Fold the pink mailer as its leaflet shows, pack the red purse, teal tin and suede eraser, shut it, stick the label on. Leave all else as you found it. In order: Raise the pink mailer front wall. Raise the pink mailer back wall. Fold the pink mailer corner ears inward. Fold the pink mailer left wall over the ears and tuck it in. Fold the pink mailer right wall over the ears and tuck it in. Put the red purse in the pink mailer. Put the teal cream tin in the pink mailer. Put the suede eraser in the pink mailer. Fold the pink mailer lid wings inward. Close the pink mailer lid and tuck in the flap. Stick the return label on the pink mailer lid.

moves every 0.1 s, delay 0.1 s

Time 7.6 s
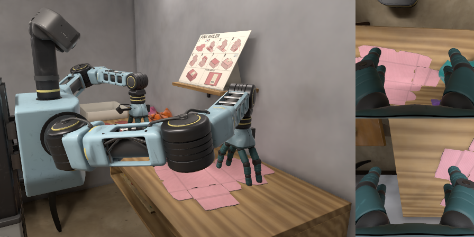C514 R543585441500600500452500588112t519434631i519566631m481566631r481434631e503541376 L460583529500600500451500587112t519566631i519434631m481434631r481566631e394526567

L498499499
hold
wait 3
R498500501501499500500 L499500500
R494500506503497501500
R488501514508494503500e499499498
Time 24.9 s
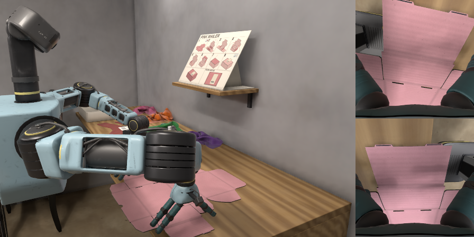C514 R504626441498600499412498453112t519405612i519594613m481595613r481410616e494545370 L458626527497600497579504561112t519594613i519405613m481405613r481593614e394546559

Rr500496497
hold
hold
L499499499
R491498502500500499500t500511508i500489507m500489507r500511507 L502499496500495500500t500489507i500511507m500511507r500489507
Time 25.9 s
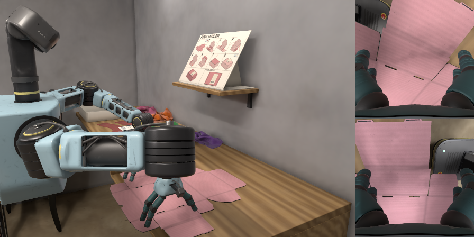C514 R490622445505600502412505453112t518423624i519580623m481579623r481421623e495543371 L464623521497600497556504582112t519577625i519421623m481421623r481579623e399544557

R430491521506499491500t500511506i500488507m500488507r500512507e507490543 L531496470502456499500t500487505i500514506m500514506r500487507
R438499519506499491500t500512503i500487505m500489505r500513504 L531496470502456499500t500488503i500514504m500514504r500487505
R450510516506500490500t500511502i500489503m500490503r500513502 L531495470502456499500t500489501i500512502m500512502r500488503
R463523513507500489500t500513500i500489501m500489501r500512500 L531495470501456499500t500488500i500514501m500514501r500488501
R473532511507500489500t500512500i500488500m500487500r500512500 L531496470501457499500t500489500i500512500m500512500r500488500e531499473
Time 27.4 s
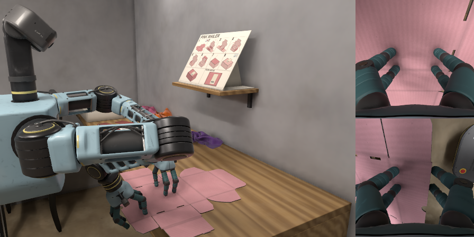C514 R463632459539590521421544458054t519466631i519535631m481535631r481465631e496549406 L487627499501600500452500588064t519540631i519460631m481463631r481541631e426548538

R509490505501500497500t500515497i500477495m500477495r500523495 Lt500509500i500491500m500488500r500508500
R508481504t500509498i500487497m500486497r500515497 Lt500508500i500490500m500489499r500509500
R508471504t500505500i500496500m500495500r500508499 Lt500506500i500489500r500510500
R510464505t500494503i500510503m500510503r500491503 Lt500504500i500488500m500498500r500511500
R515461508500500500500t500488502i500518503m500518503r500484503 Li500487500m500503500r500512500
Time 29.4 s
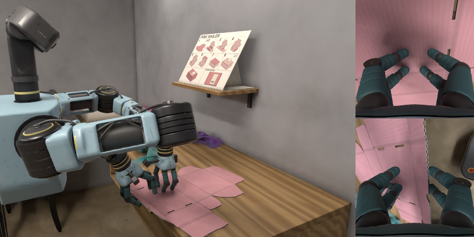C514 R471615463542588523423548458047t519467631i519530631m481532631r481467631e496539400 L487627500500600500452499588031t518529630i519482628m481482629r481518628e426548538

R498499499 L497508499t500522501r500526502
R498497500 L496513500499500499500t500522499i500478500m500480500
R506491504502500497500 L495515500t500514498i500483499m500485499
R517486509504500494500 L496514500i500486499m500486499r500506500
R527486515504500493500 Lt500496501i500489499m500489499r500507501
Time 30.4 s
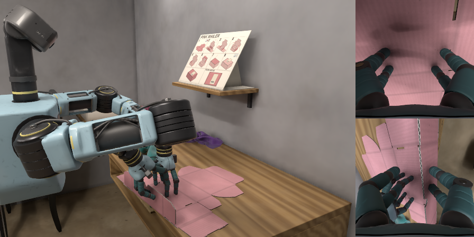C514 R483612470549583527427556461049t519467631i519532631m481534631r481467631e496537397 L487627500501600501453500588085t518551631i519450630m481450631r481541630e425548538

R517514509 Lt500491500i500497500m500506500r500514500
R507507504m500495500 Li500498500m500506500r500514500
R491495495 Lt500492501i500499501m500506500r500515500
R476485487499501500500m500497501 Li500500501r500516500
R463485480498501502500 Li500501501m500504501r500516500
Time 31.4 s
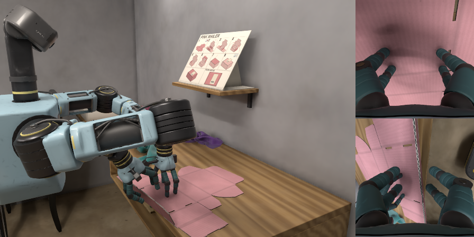C514 R472613464545586524424551459049t519467631i519532631m481530631r481467631e496537399 L487627500500600500453500588079t518544631i519449631m481454631r481557631e426548538

Lt501497501i500506500r500489500
Li500507500r500489500
Lt501498501i500507500m500502500
Li500507500
hold
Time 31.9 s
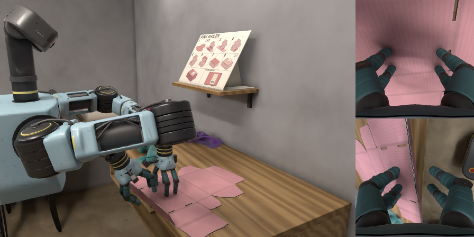C514 R470614463543587523423549459049t519467631i519532631m481533631r481467631e496538399 L487627499500600500453500588076t518545631i519453631m481455631r481547631e425548538

Lm500501501
R500500502 Lt501498501
R501500502 Li500506501
Lm500500501
Lt501499502
hold
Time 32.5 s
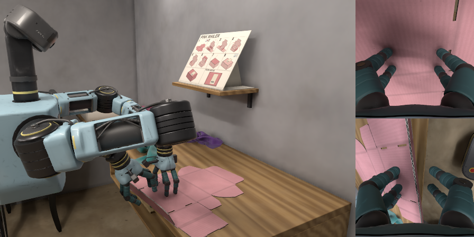C514 R471614463543587523423549459049t519467631i519532631m481533631r481467631e496538399 L487627499500600500453500588075t518545631i519454631m481455631r481547631e426548538

Lt502499502m500499501
Lt502499501
hold
R506499501500497500500 Lt502500501
R517497500501493499500 L496514501m500498500
R528494501502490498500 Lt502500500i500503500
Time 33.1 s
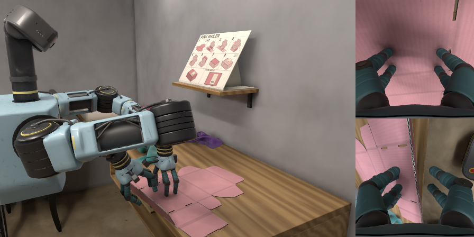C514 R471614463543587524424549458049t519467631i519532631m481533631r481467631e496538399 L487627499500600500453500588074t519545632i519455631m481455631r481547631e426548538

R534492502502488497500 Lt502501500
R535492506503490495500 Lm500497500
R533493513503493495500 Li500502501
R531497518503497495500
R530503521m500499500 Lm500496501
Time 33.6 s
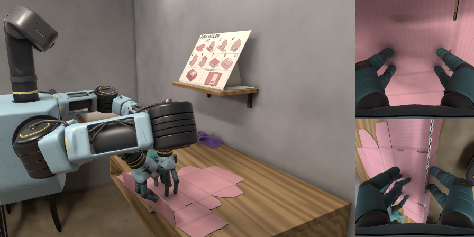C514 R483611464543584532432554450050t519467631i519533631m481534631r481467631e496536387 L487627499500600500453500588074t519545631i519455631m481455631r481547631e426548538

R529510521i500499501 Lt501501501i500501501
R527517520m500498500
R523521517 Lm500496500
R518523514m500497500 Lt502503500
R514520511i500496500 Li500501500
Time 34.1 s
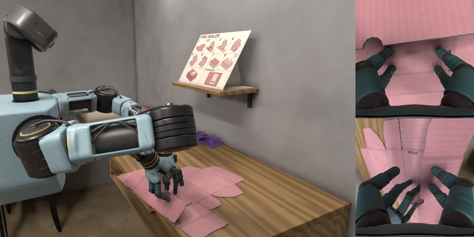C514 R493614472545583533433556450053t519467631i519536631m481535631r481467631e497538390 L487627499501600500453500588074t518545631i519455631m481455632r481547631e425548538

R512519510m500496500 Lm500496499
R506508504i500496501 Lt501501501
R494493496m500499502 Lm500499499
R483484487i500500502e498489489 Lt501499501i500500501m500502500r500498501
R470480478501500499500m500500502 Li500499501m500503500
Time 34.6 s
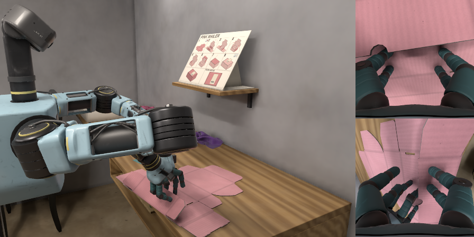C514 R494615472544584533433555450048t519467631i519531631m481531630r481467631e497539390 L486627499500600500452500588077t519548631i519455631m481451631r481547631e426548538

R462487472499500502500i500501500m500501501 Lt500498501
R460500471496500505500i500502500m500501501 Lt500498501m500503501
R468508477495500506500m500501500 Lt500498501i500499501r500497501
R479508485m500501500 Lt500497501m500502500
hold
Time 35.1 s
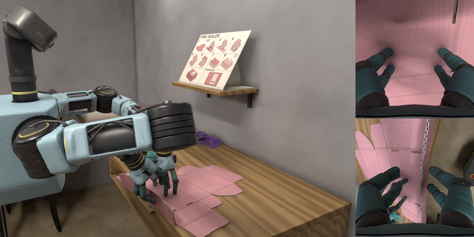C514 R481613463541586531431551449049t519467631i519532632m481532632r481467631e496537386 L486627499500600500452500588077t519548631i519455631m481453631r481547631e425548538

hold
Lt499497501i500499501
Li500498501
Lt499496500m500502500
Lm500501500r500497500
hold
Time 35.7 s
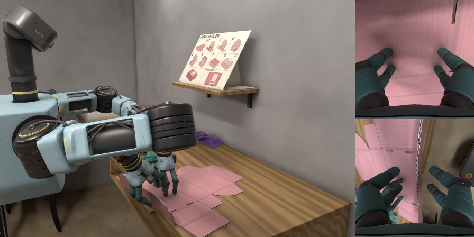C514 R479613461539587530430549448050t519467631i519533632m481532632r481467631e496537386 L486627499500600500452500588076t519547631i519454631m481454631r481546631e425548538

R502501501 Lm500500501
Lt499497501
Lm500499500
R501501501
Lr500498501
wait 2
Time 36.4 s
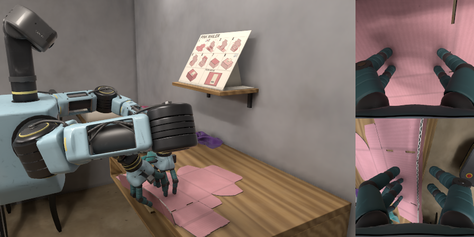C514 R479613461539587530431549448050t519467631i519533632m481532632r481467631e496537386 L486627499500600500452500588076t518546631i519454631m481454631r481546631e425548538

L500510501
R500501501500501501500 L500506501500501499500r500498501
R497501501500503501500 L499506500500503499500
R492500501500505500500 L497506499500505499500
R488500501500506500500 L496506499499507499500i500499500
R486500500500507500500 L494506498499508499500t500499500
R485500500500507500500 L493506497499509499500
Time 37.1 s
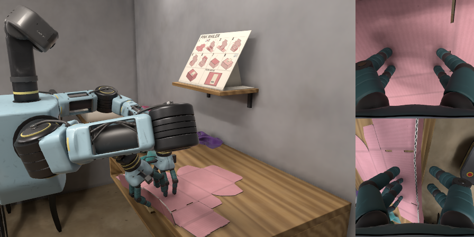C514 R477614461540587528428549451050t519467631i519533632m481532632r481467631e497537389 L486627499500600500455500589076t518545631i519453631m481454631r481546631e425548538

R485500500500507500500 L493506497499508499500i500501500
R484500501500507500500 L493506497499508499500
R485500501500507500500 L492506497499508500500i500502500
R486500501500507500500 L493506498499507500500t500501501
R489500501 L493506498499506500500i500502500
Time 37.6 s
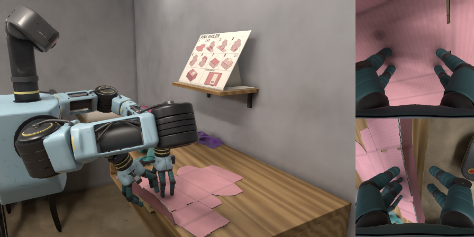C514 R472614461543587524424549458050t519467631i519533632m481532632r481467631e497538396 L485627498500600500464500593076t518544631i519452631m481454631r481547631e425548539

R492500500499503500500 Li500502500
Lt501502500i500502500r500497500
Li500502500
R499500500500501500500 Lt502502500
hold
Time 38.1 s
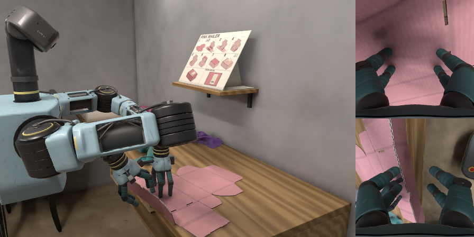C514 R469614461544587522422549461050t519467631i519533632m481532632r481467631e496539400 L484627498500600501469499595075t518545631i519453631m481454631r481546632e424548539

hold
Lt501502500
Li500503501m500500501
Lr500497500
hold
R498500500 Lm500501500
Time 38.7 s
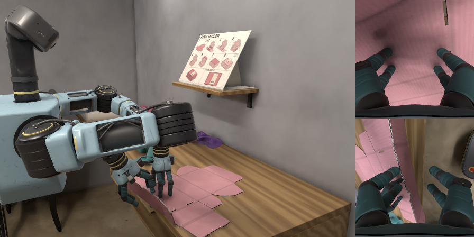C514 R469614461544587522422549462050t519467631i519533632m481532632r481467631e496539400 L484627498501600500469500595076t519546631i519454631m481454631r481546631e424548539

hold
Lt500502500r500498500
hold
hold
R508502500497495504500t500512500i500488499m500489499r500512500 Lr500499500
R517505499495489507500t500504499i500493498m500492498r500507499
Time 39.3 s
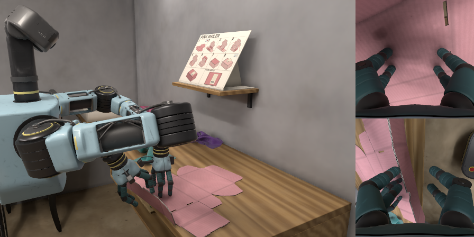C514 R469614461544587522422549462050t519467631i519533632m481532632r481467631e496539400 L484627497500600500469500595076t519546631i519454631m481454631r481545631e424548539

R524507498493485510500t500501500i500496499m500496499r500503500
R526509498493484511500t500496500i500495500m500495500r500505500
R523511499494487510500i500497501r500504501
R518513501496491507500i500496500 Li500502500
R512514502498494504500t500505500i500495499m500495499r500506499
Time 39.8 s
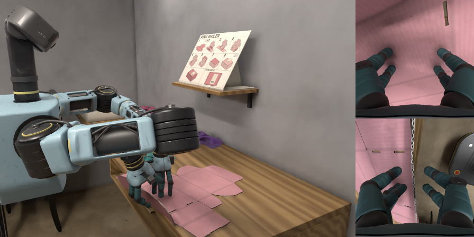C514 R477617461528594520425535444037t519470631i519523631m481522631r481477631e497539388 L484627497500600500469500595076t519546631i519454631m481454631r481546631e424548539

R507513503t500513497i500485495m500485495r500515494 Lm500499500r500499500
Rt500505500i500499500m500500501r500501500
Rt500503501m500504501
Rt500502500i500498500m500499500r500501500
Rt500501501i500504502m500503501r500496501
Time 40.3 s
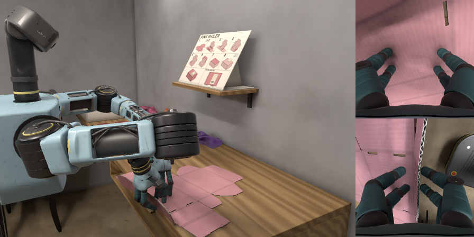C514 R480621461525595520426532441024t519478631i519518630m481519631r481482630e497541387 L484627497500600500469500595076t519546631i519454631m481454631r481546631e424548539

Ri500503501 Lr500500501
Rm500504501
Rt500505500i500496500m500496500r500504500
Rm500495500r500504500
Rt500506500r500504500
Rt500505500i500496500m500495500r500504500 Lt500501501
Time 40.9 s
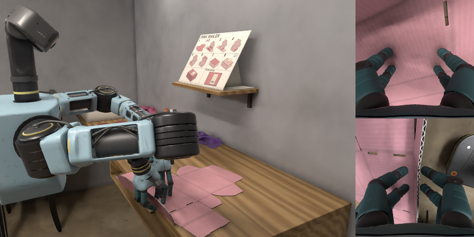C514 R480621461525595520426532441019t519482631i519517631m481517631r481483631e497541387 L484627497501600500469500595076t519547631i519454631m481454631r481546631e424548539

Rt500505500i500496500m500495500r500504500
Rt500505500i500496500m500495500r500504500 Lt500500501
Rt500505500i500496500m500495500r500504500 Li500501500
Rt500505500i500496500m500495500r500504500 Lm500498500r500501500
Rt500505500i500496500m500499500r500504500
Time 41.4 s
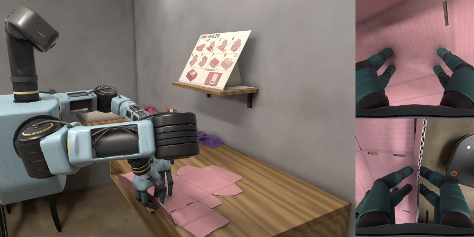C514 R480621461525595520426532441006t519490631i519512631m481511631r481488631e497541387 L484627497500600500469500595076t519546632i519454631m481454631r481546632e424548539

Rt500504500i500496500m500501500r500504500
Rt500500499i500501500r500504500 Lt500500499r500501499
Ri500501500r500504501
Rt500504498i500495498m500495498r500503499 Li500501501
Rt500510497i500487495m500487495r500509495
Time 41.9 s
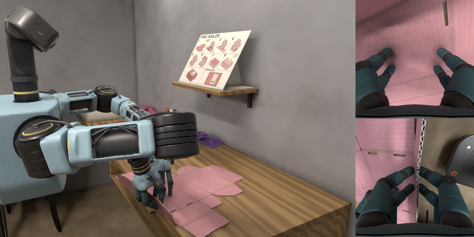C514 R480621461525595520426532441002t519493631i519511631m481511631r481493631e497541387 L484627498500600500469500595076t518546631i519454631m481454631r481545631e424548539

Rt500513495i500480491m500481491r500516491
Rt500513494i500480490m500481490r500517490 Lr500502500
Rr500516491 L497504501m500501500
L497499501t501500501
R498500500500501500500 L497493501500501500500
R495500501500503500500 L496492501500503500500e499493501
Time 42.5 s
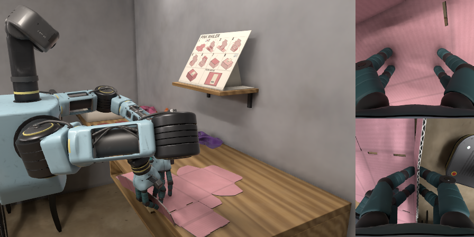C514 R480621461525595520426532441000t519495631i519508631m481508631r481495630e497541387 L484627498500600499469501595076t519546631i519454631m481453631r481546631e424548540

R490500501500505500500 L496492500500505499500i500500499r500500501
R487500501500506500500 L494496500500507499500t499500500
R485500501500507500500 L494498499500507500500
R485500501500507500500 L494499500500507500500i500499500r500499500
R485500501501507501500 L494499499500507500500
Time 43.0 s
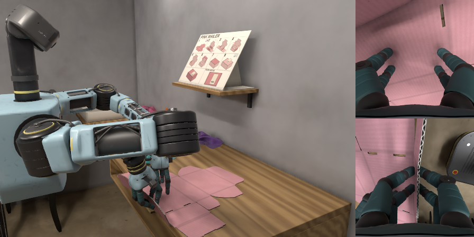C514 R476621462527595518422532446000t519495631i519508631m481508631r481495630e497541390 L482625498501600499476501597075t519546631i519455631m481453631r481547631e423546541

R485500501501507501500 L494500499500508500500
R484500501500508500500e500499515 L494500499500508500500
R484500501500508500500t500513493r500515492 L494500499500507500500
R485499501500507500500 L494500499500507500500
R489499501500505500500
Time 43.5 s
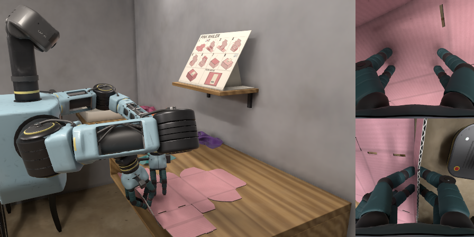C514 R471621462528595515417532454000t519495631i519508631m481508631r481495630e497541396 L480625498501600499486501599076t518546631i519454631m481453631r481546631e422546542

R493500501 L497499500500503500500
R496500500
L499499500500501500500
hold
hold
hold
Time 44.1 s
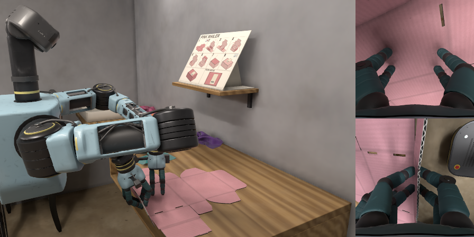C514 R468621463529595514416532457000t519495631i519508631m481508631r481495630e497542399 L479625498500600499490501599076t518546631i519454631m481453631r481546631e421546542

hold
hold
L499501500
R499499499
hold
hold
Rt500513493m500482491r500514493
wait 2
Rt500507497i500490496m500491496r500507497 L499490502498496502500t500496500i500505500m500505500r500496500
Rt500500501i500501500m500501500r500501500 L499482505496491505500
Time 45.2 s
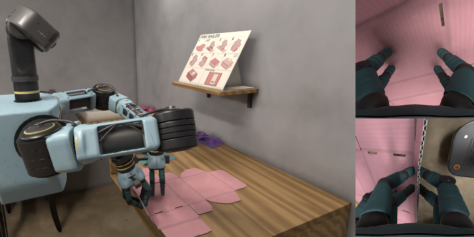C514 R468621462529595514416532457000t519495630i519509631m481508631r481494630e497542399 L479625498500600499490501599076t518546631i519454631m481454631r481546631e421546542

Rt500498500i500502500m500502500r500498500 L499480511492483511500t500496500i500505500m500505500r500495500
R499498499t500496500i500504500m500504500r500496500 L499486516488477515500t500496500i500504500m500504500r500496500
R496490498501501500500t500488499i500509499m500510499r500489499 L499491519486472518500i500505500m500505500r500495500e499510502
R492479497t500481500i500516500m500516500r500483500 L499494521485470519500t500489499i500517498m500517498r500483498
R488466495t500486500i500511500m500511500 L498494521485469520500t500497500i500506500m500506500r500495500
